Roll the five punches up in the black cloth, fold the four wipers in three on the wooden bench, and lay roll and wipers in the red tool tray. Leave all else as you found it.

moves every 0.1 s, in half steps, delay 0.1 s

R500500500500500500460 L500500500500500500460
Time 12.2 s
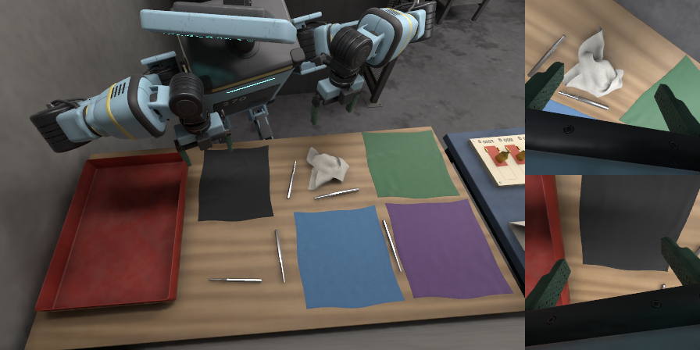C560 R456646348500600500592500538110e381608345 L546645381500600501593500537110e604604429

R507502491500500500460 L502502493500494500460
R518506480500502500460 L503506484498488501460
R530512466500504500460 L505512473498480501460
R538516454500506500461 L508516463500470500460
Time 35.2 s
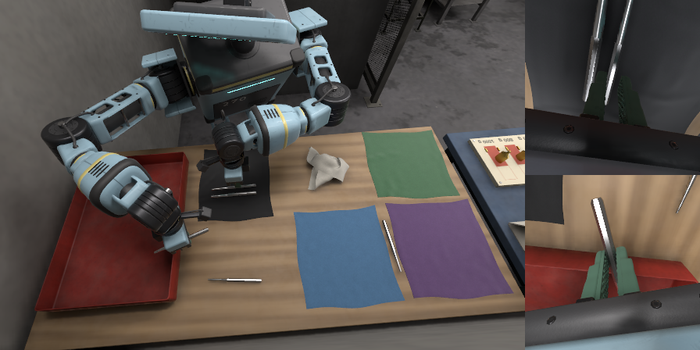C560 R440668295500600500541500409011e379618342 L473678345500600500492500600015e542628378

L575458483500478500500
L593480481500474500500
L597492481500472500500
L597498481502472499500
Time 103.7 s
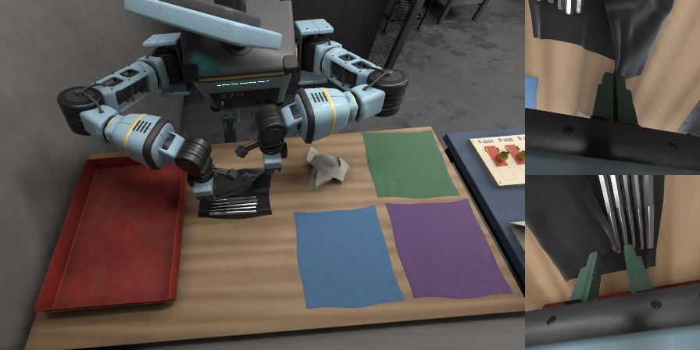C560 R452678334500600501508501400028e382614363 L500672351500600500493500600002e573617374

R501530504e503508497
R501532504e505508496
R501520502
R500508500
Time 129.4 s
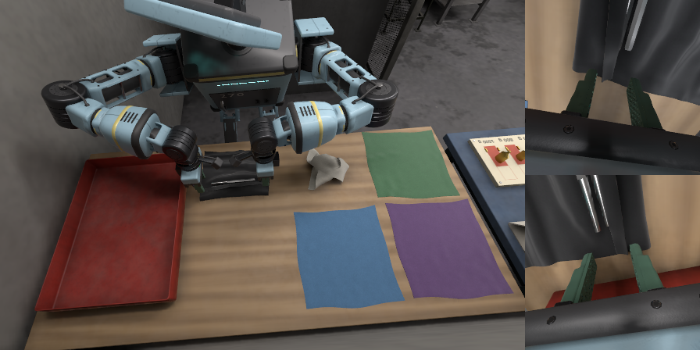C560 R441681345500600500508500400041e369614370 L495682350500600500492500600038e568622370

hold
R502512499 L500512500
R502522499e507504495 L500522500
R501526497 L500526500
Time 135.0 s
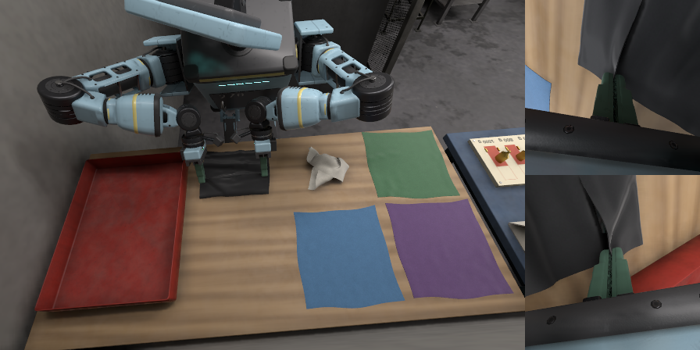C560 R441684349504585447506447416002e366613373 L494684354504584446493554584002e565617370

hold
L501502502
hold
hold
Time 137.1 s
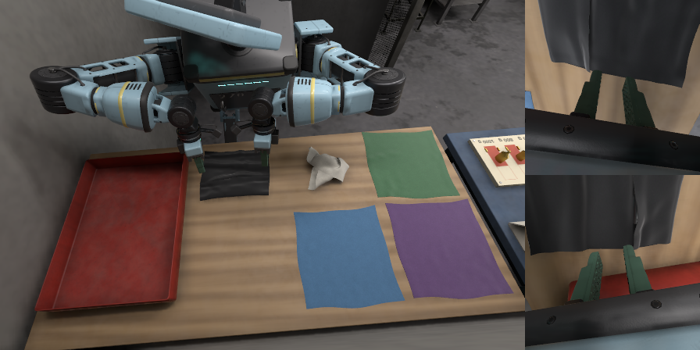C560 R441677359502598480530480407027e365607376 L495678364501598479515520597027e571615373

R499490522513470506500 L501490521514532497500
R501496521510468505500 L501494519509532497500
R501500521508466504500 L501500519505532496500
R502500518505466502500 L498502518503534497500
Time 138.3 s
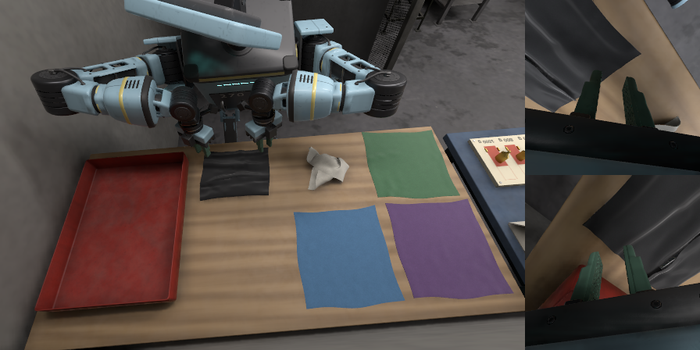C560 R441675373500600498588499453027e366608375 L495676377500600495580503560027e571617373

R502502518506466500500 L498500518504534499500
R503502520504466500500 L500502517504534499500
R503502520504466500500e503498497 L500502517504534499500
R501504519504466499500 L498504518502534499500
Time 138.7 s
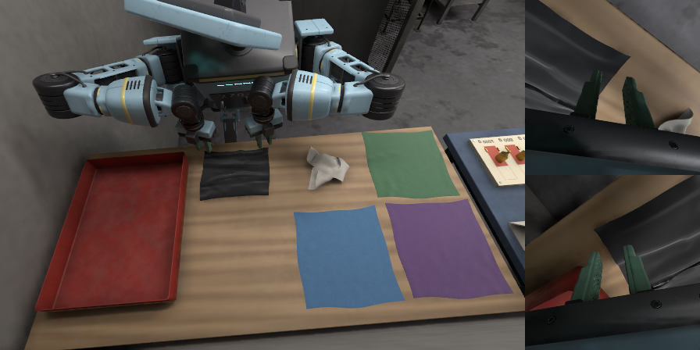C560 R442675377500600502598500478027e366610374 L495677381500600497593501537027e571619372

R502512516504468499500 L497512516502532499500
R503520514504474499500 L496520512502528499500
R502524512502480499500 L496524508502520499500
R501522508500486500500 L497524503500512500500
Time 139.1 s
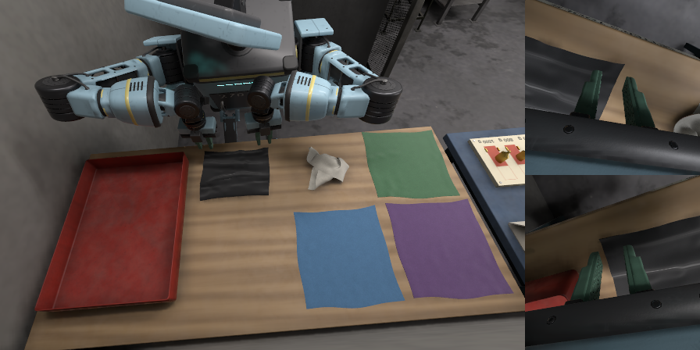C560 R442678381500600505600500501027e366612373 L494679384500600499599500514027e570621371

R501514504 L496514501500506500500
L498504501e500494500
hold
hold
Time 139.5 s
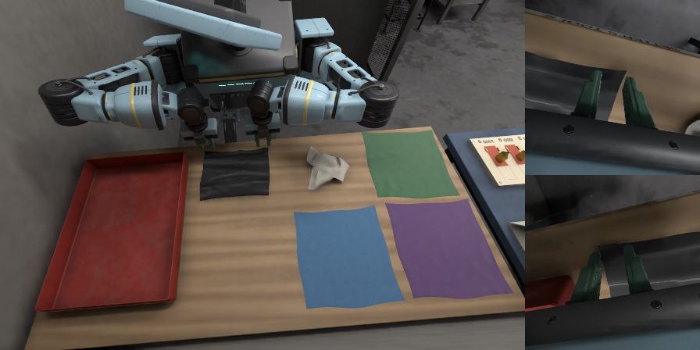C560 R443681382500600505600500508027e367614371 L494682385500600500600500507027e569623370

R499514498 L500514500
R499528498 L499528498
R499534498e504514492 L499534496
R499532498e504508494 L499530496
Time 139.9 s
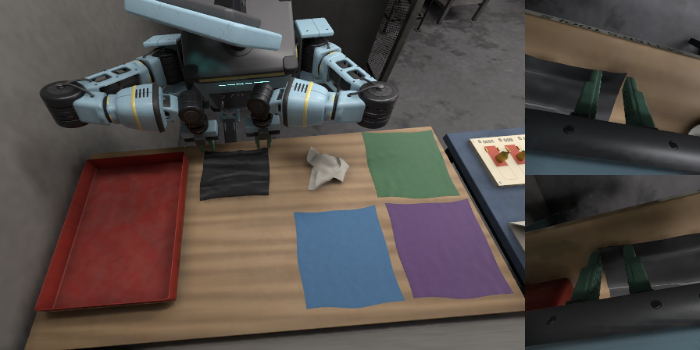C560 R442684382500600505600500507027e367616371 L494685385500600499600500508027e569624370

R500520500497500499500e503508497 L499518498
R500506500
R499504498500500500500
hold
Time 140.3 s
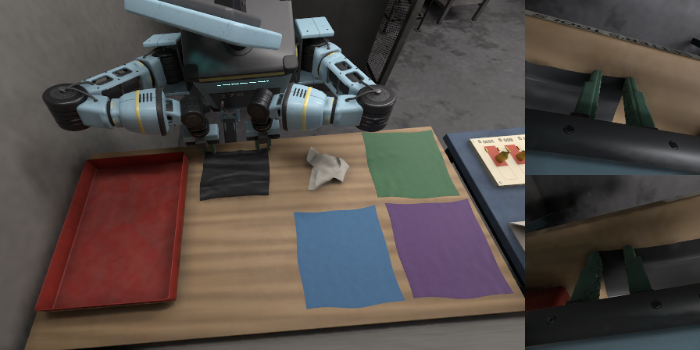C560 R442688381500600503600500508027e368617370 L493689384500600499600500508027e568627370

R500504500500500500497 L500506500500500500497
R502504499
R502504499502500499497 L498506501500500500497
R504504499502500499497 L497506499
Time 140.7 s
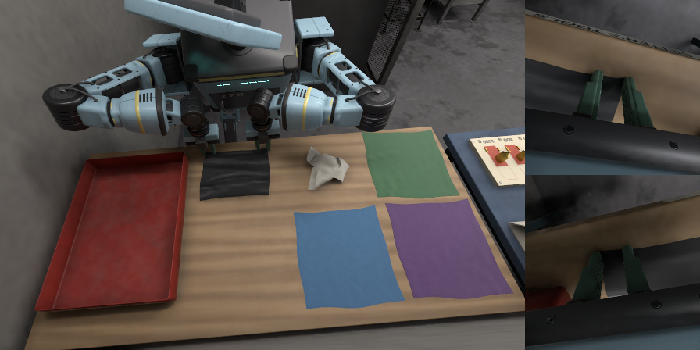C560 R443688381500600503600500508024e368617370 L493689384500600499600500508024e568627370

R506504498500500500497 L496506500500500500497
R506504500500500500497 L496506500
R506504500500500500497 L496506500502500499497
R506504500500500500497 L494506500
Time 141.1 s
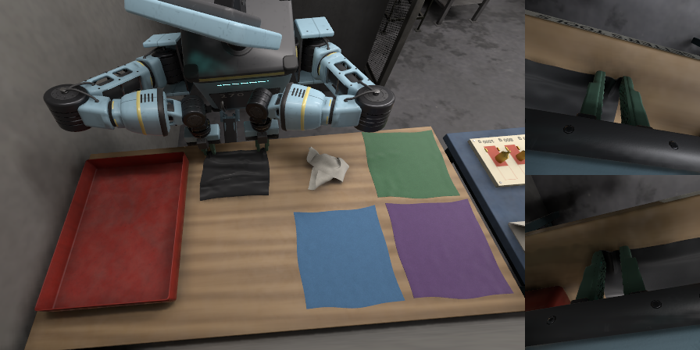C560 R443688381500600504600500508019e369617369 L493689384500600499600500508019e567626369

R506504500502500499497 L494506500500500500497
R504504500502500499497 L496506500
R504504500500500500497 L496506500501500502497
R504504500500500500497
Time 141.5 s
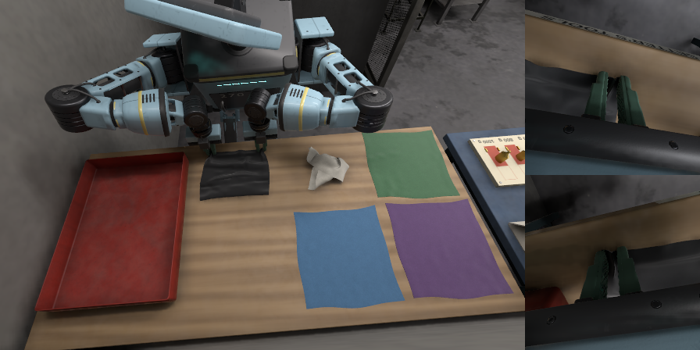C560 R444688381500600504600500508013e370617369 L491689384501600499600500508013e566626369

R504504500500500500497 L497506499500500500497
hold
R500504500502500499497 L500506500502500499497
L500506500
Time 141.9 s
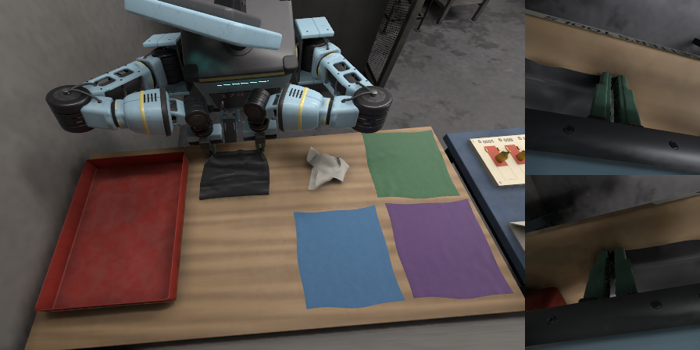C560 R445688381500600503600500508007e371617368 L491689384500600499600500508006e566627369

hold
R500502500 L500504500
R499490498 L500492500
R500476494 L501478497503500501506
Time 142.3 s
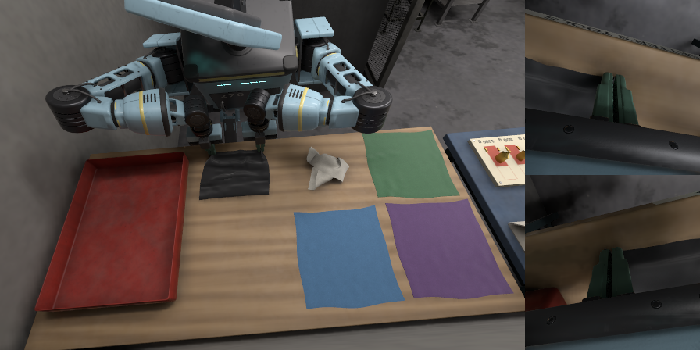C560 R445688382500600504600500508003e371617368 L491689384500600500600500508003e566627369

R501460491 L501460491
R500448487 L500448487504500500500
R499446481e493470515 L498446484
R500448477503500501500e499470513 L501448478504500500500
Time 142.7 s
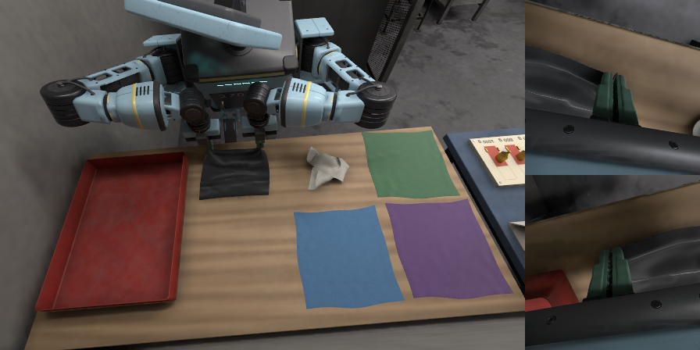C560 R445678379500600504600499508002e369613370 L491679382500600502600500508003e567623370

R501450474504500500500 L501450474506500500500
R502454470504500500500 L502454470508500499500
R502458465507500502500 L500456466508500499500
R501460463507500502500 L501460463507500502500
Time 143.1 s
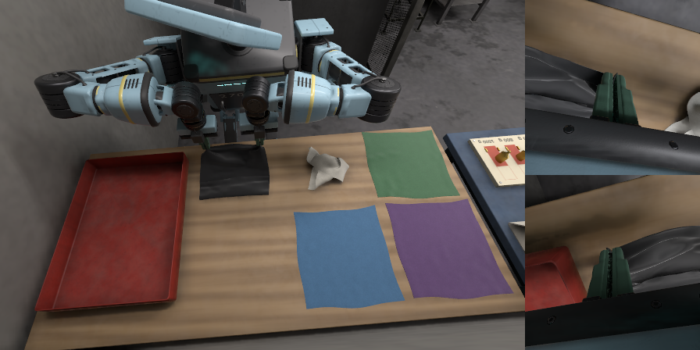C560 R445668373500600507600500508002e369609373 L491669376500600507600500508003e568619371

R502466459509500501500 L504466458509500501500e499488503
R504474452509500501500 L504474454509500501500
R503480450509500501500 L501480451509500501500
R503484450509500501500 L502482448509500501500
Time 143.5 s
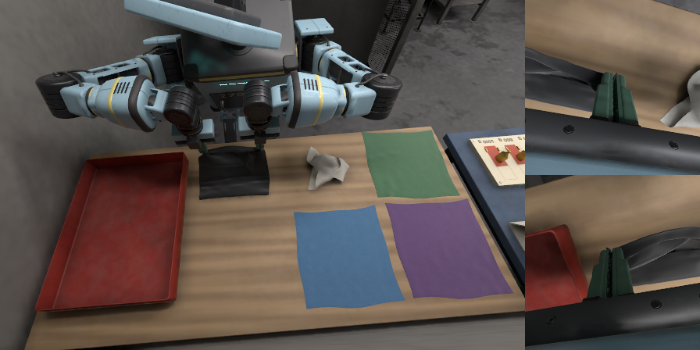C560 R446661363499599514600500508002e371608371 L492662366499599514600500508003e568617371

R504486447509500501500e521500488 L502484448509500501500
R503490445511500500500e525500487 L504490447511500500500
R502498448511500502500 L504498447513500500500
R502506448511500502500 L502506448513500500500e478508491
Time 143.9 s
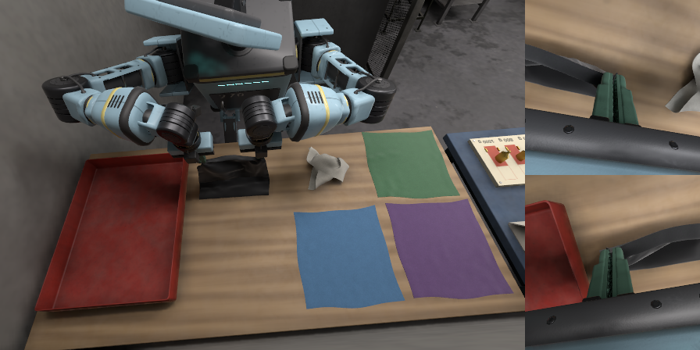C560 R446658352499597522600499508002e375608369 L492659355498597522600500508003e565619370

R504512447513500501500 L502512448513500500500e472492493
R502514448513500501500 L504514447513500501500e473490495
R502520452513500501500 L504518452513500501500
R502524454513500501500 L502524454513500501500
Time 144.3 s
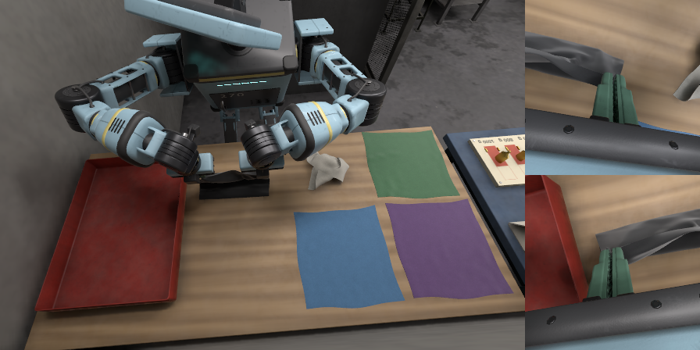C560 R447660340498594533600500508002e382612364 L493661343497594533600500508003e559619368

R502534459515500501500 L501532457513500501500e462516489
R503538461515500501500 L503536461513500501500e460508491
R502540465513500501500 L501538463513500500500
R502542470514500503500 L501542468515500501500
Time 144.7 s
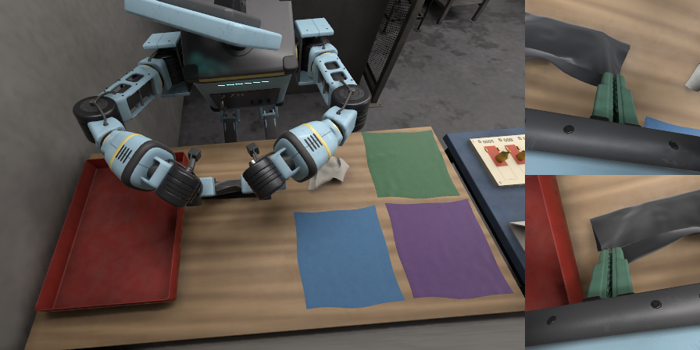C560 R447668331497590544600499508002e391618359 L493668334496590543600500508003e551622366

R501546474514500503500 L499546475515500501500
R499550481513500501500 L501550480513500500500
R498546490511500500500 L500548489511500500500
R498540494509500501500 L498542494509500501500
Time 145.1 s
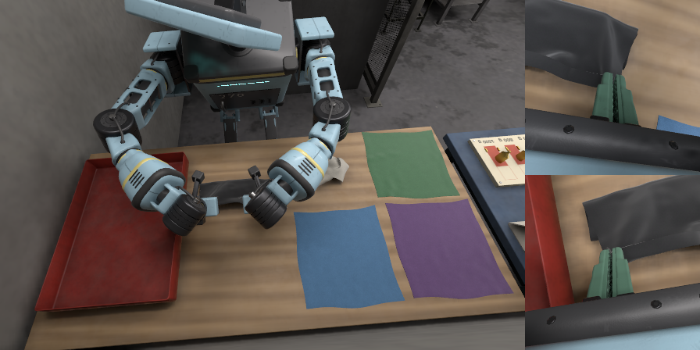C560 R448678326496585553600500508002e399626356 L494678329496585553600500508003e540630364

R499532498 L499532498
R500524500503500501500 L498524501502500499500
R500512500 L500514500502500499500
hold
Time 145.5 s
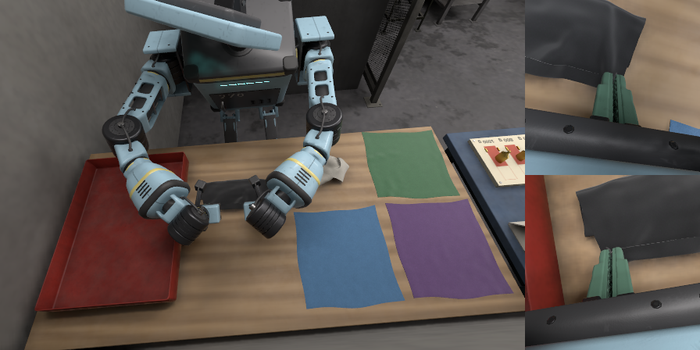C560 R447684326495582557600500508002e402631355 L493685329496583556600500508003e536635363

L500500500
hold
R498500501
hold
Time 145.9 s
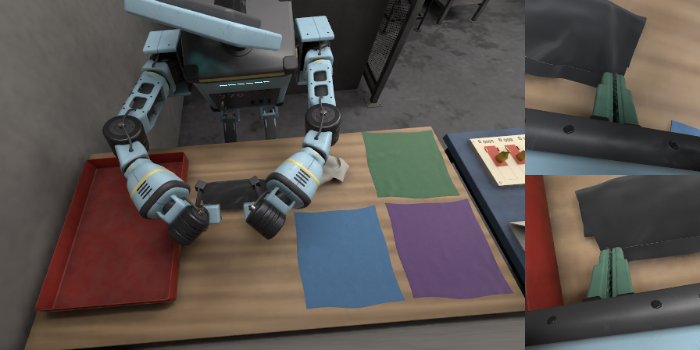C560 R447684326495582556600500508002e402632355 L493685329496582556600500508003e536636363

R500500500502500499500
hold
hold
hold
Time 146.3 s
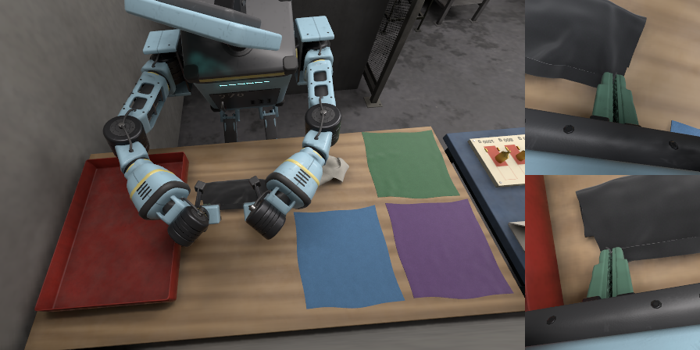C560 R447684326496582557600500508002e402632355 L493685329496582556600500508003e536636363

hold
R500500500500500500527 L500500500500500500527
hold
hold
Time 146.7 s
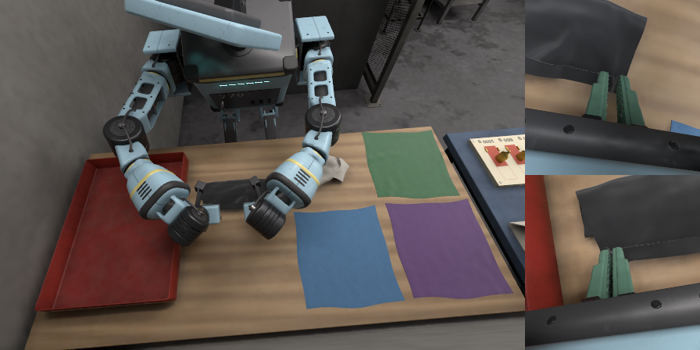C560 R447684326496582557600500508010e402632355 L493685329496582556600500508019e536636363

hold
hold
hold
hold
hold
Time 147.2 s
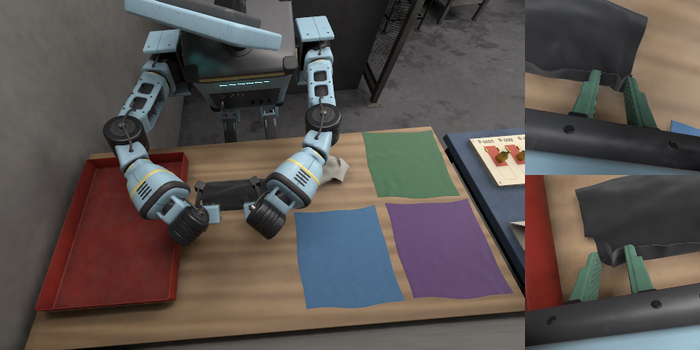C560 R447684326496582557600500508029e402632355 L493685329496582556600500508030e536636363

R500498489491500499500e496488501 L501498491492500501500
R501496480482500498500e491478503 L503496480482500498500
R500490477475504501500 L504488475475496496500
R500484477469510503500 L502482478470490494500
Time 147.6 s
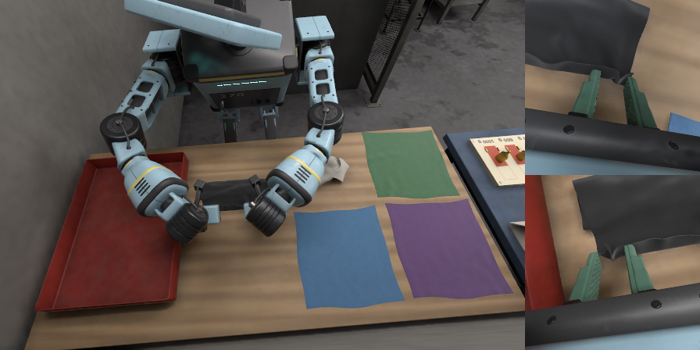C560 R447684323496587550600500507029e401629355 L493684326497587549600500508030e537634364

R500476483469514503500 L503476486469486492500
R497470492469518503500 L504472494471482491500
R497468497472522504500 L504468499474478493500
R497470499474522503500 L502470499476478494500
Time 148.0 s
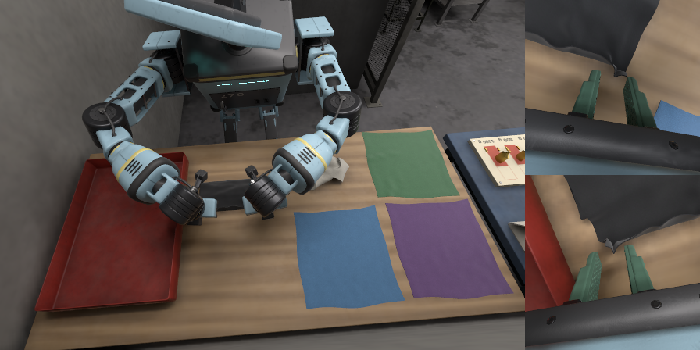C560 R447678320498596528600503495029e394622357 L494679324498596528598496520030e547626365

R500482500484512502500 L502482499486486497500
R500494500496504500500 L502494499495496498500
hold
hold
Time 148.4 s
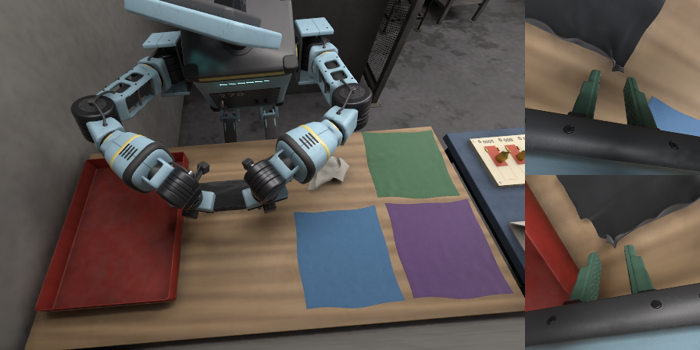C560 R447675320499598519599504486029e389618359 L495676324499598519596496529030e552621366

R499492503492512503540 L500492504493488498540
R496486508487526505540 L502486510488474496540
R495488515489532504540e478476515 L503488514490468495540
R494496519492534503540 L500496517494466496534
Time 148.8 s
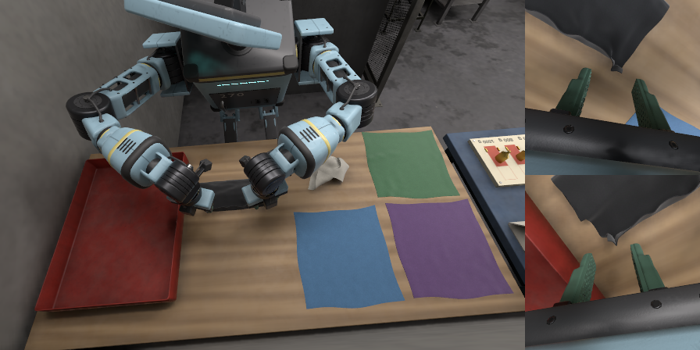C560 R446673321499599513596505474050e387616361 L495674325499599513591496541058e554619367

R494500517495536504526 L501500519496464495500e514480508
R496500518497534503500 L501498519496464495500
R495498521497534503500 L501498521497464497500
R494500519497536503500 L501500521497464497500
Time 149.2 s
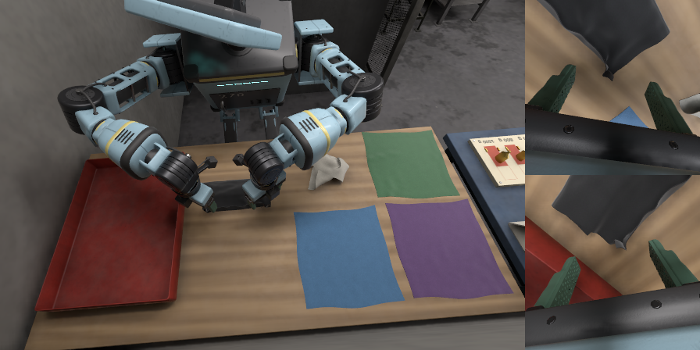C560 R445673326499600510586506449084e383613363 L495674329500600509577495564085e557615368

R494500519496536501500 L501502521497466497500
R494500519496534501500 L501500519497466499500
R494498519496534501500e487486511 L501498519497464499500
R496498518496536501500e490482512 L501498519497464499500
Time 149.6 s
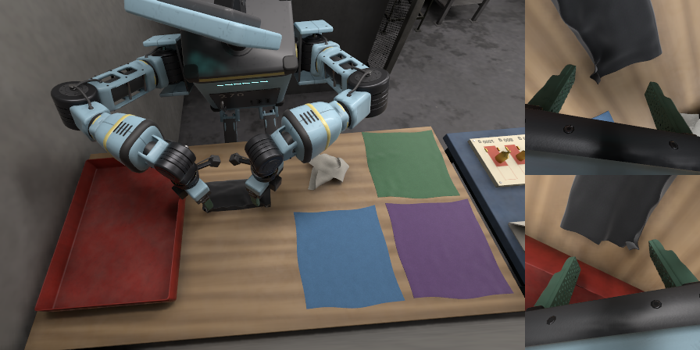C560 R444673330500600507569505428084e379611365 L495674333499600506557495582085e561613370

R494500519496536501500 L501500521497466497500
R495500521496534501500 L501500521497466497500
R494500519496534501500 L501500519497464499500e510482509
R494500519496536501500 L501500519497464499500e508480510
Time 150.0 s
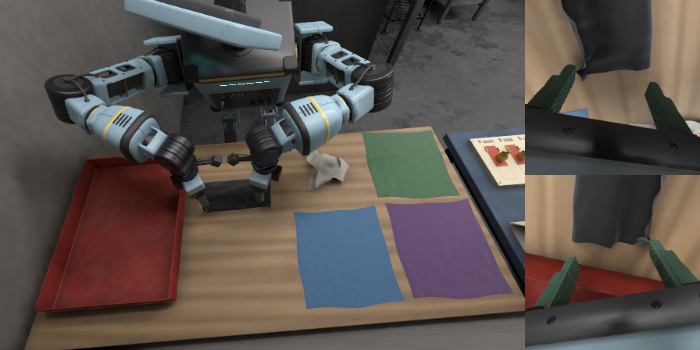C560 R443673334500600504547503412084e376608368 L495674338500600504533497594085e563610372

R494498519496536501500 L501498521496466500500
R494500519498534501500 L501500521497466499500
R495500517498530501500 L500498517498468501500
R497500514497526499500 L501500515498472501500
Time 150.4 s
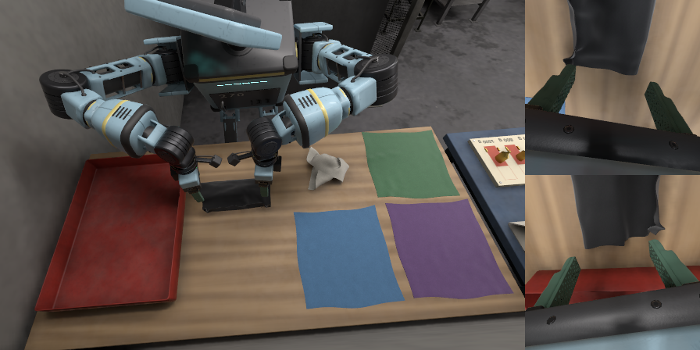C560 R442673338500600502522501403084e374606370 L496673342500600501507499600085e564607374

R498498511497522499500 L502500512497480499500
R497500510498516501500 L501500508498486501500
R498500505 L500500504500492500500
R501500502500502500500
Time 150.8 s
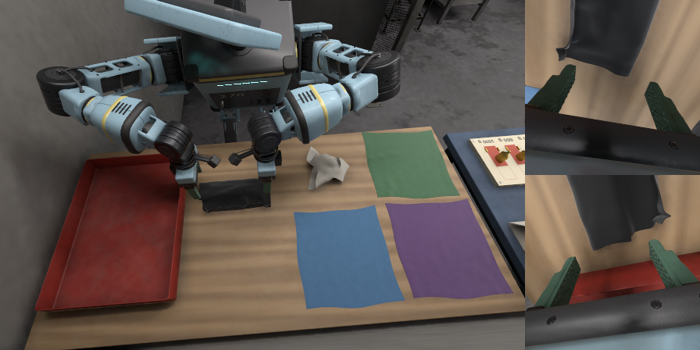C560 R441673341500600500508500400084e372605372 L496673345500600499493501600085e566605375

R500500500 L500500500500500500500
hold
R499500498500500500460 L499500498500500500460
R503502490500500500460 L500502489500500500460
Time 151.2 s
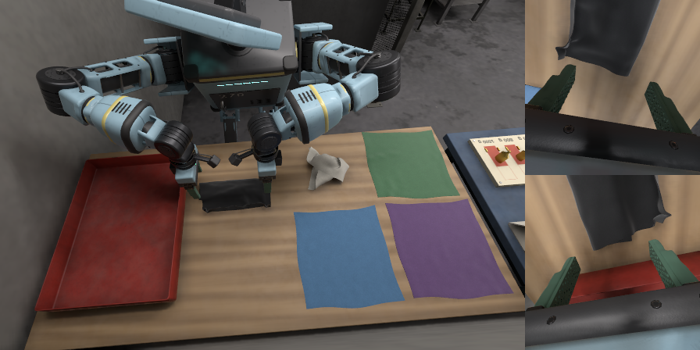C560 R441673341500600500508500400084e372605372 L496673345500600499492501600085e566605375

R503504480500500500460 L501506480500500500460
R506508470499500498472 L502508470499500503472
R508510463e517506487 L503508461
R510510458501500497500e520504486 L504510458
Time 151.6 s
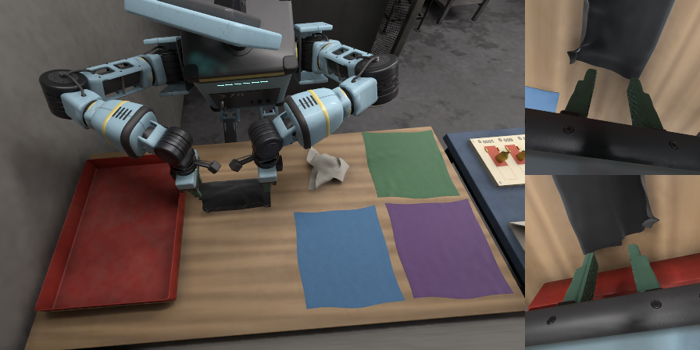C560 R442674336501600500507499400038e373606370 L496675340499600499492501600039e565606374

R510510458501500497500 L502510459501500502500
R507514461499500498500 L502512459
R506516464499500498500 L503516463499500503500
R507524472 L502524471
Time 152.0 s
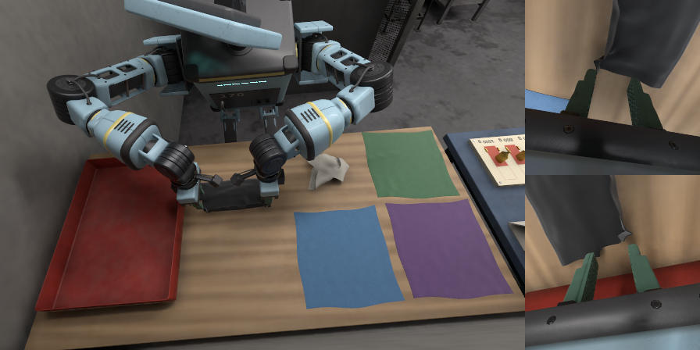C560 R444676327503600500507500400038e378608367 L497677330498600500492500600039e563610372

R504534482499500498500 L499534481499500503500e495518493
R501536491 L500536489e496512495
R499532498 L501532497
R501524502 L500524500
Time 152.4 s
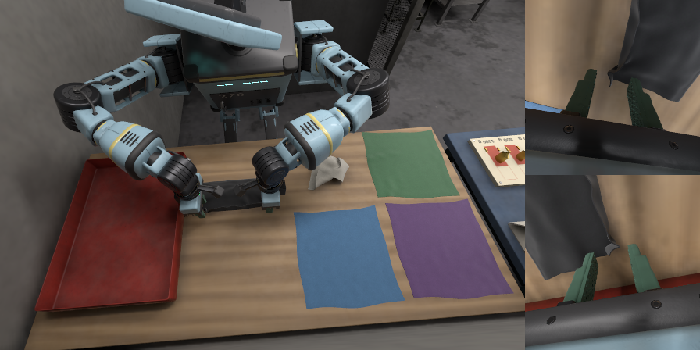C560 R445683323504600500507500400038e380612365 L497684327497600499492501600039e561614370

R501518502 L500520500
R500510500 L500510500
hold
hold
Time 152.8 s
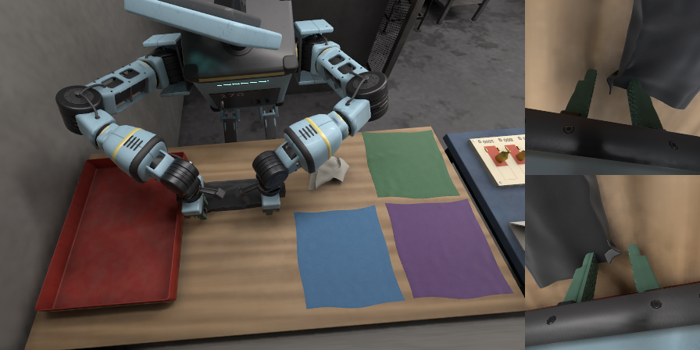C560 R445687324504600500507500400038e380614364 L497688327496600499492501600039e561616369

hold
R500500500500500500496 L500500500500500500496
hold
R500500500500500500496
L500500500500500500496
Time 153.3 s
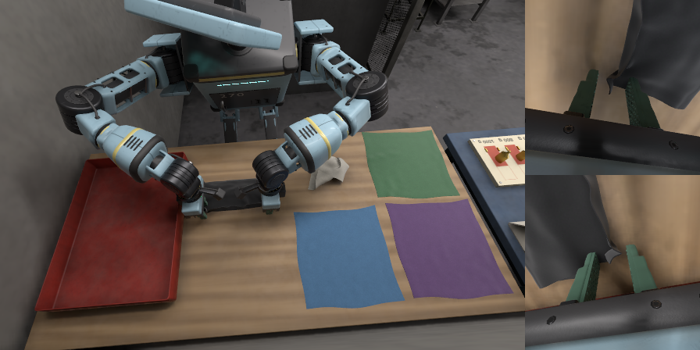C560 R445687324504600500507500400031e380614364 L497688327496600499492501600035e561616369

R502500499500500500496
L500500500500500500496
R500500500500500500496
L500500500500500500496
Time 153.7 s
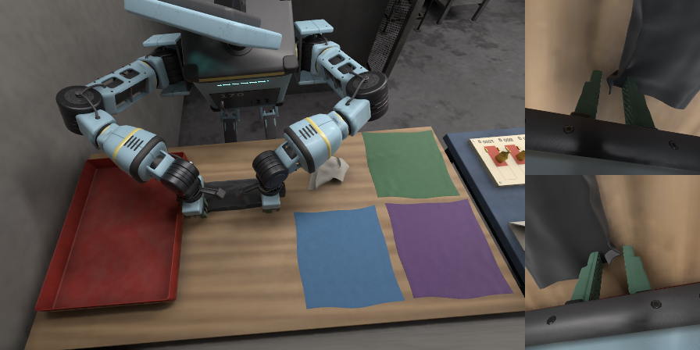C560 R445687323504600500507500400023e380614364 L497688327496600499492501600027e561616369

R500500500500500500496
L500500500500500500496
R500500500500500500496
L500500500500500500496
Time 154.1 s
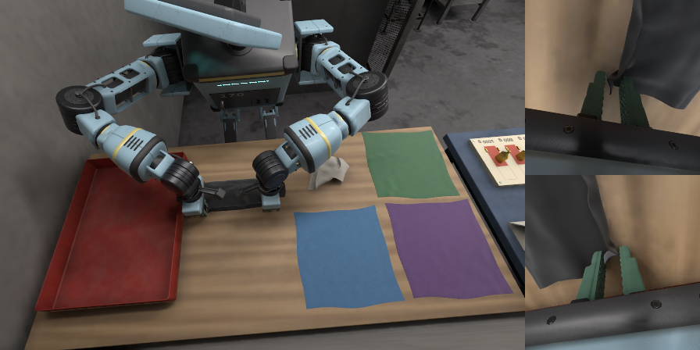C560 R445687323504600500507500400015e380614364 L497688327496600499492501600019e561616369

R500500500500500500496
L500500500500500500496
R500500500500500500497
L500500500500500500497
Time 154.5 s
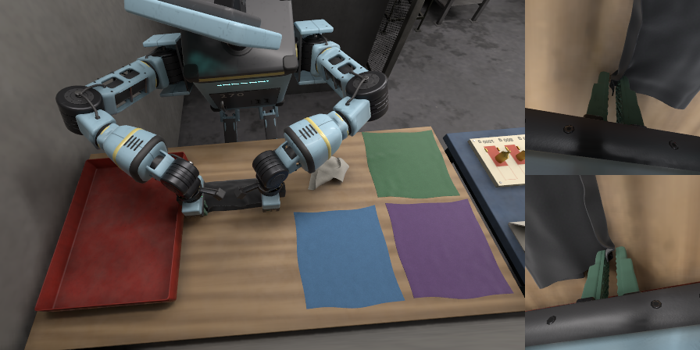C560 R445687323504600500507500400006e380614364 L497688327496600499492501600011e561616369

R500500500500500500497
hold
hold
L500500500500500500497
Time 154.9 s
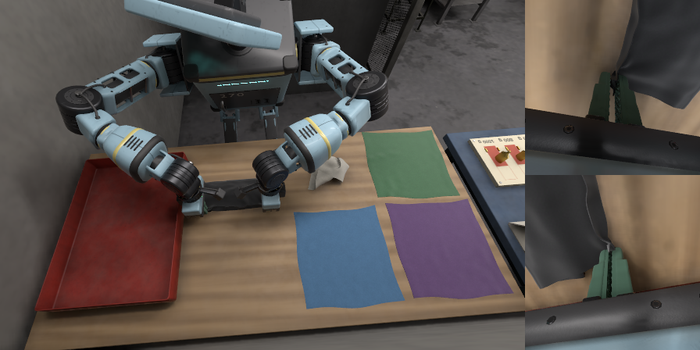C560 R445687323504600500507500400002e380614364 L497688327496600499492501600008e561616369

L500500500500500500506
R500500500500500500506
hold
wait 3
R499498498507500502500 L502498499506500500500
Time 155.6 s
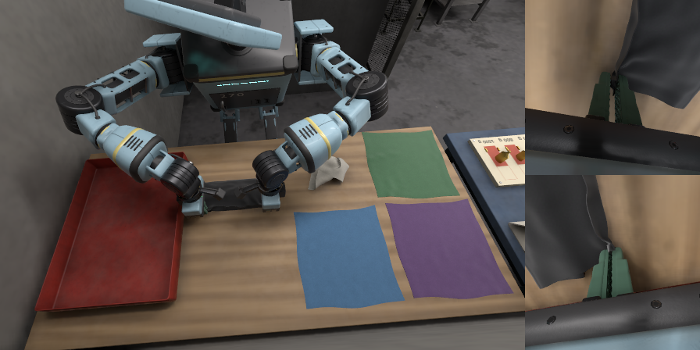C560 R445687323504600500507500400002e380614364 L497688327496600499492501600008e561616369

R497496497513500501500 L501496497513500500500
R496494495518498504500 L500494496521500499500
R495492493523500504500 L502492495525500499500
R498492494525500504500 L502492495526502501500
